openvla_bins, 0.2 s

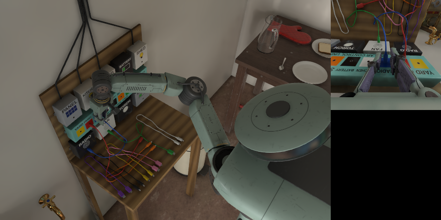R -271 31 1331, -16 54 83, -58 63 -52, 23. Base. Camera 1250, 0 -64 -77

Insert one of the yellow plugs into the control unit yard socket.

142 131 114 127 97 90 48 128 128 128
